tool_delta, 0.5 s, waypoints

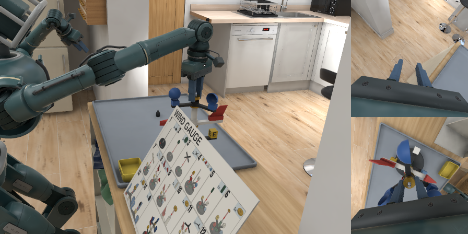R 80 395 1038, -1 100 0, -57 0 -82, 28. L -424 402 1625, 40 74 54, 80 0 -60, 35. Base. Camera 1450, 2 41 91, 100 -4 0

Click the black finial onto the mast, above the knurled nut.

R497500496500501500511 B500500500
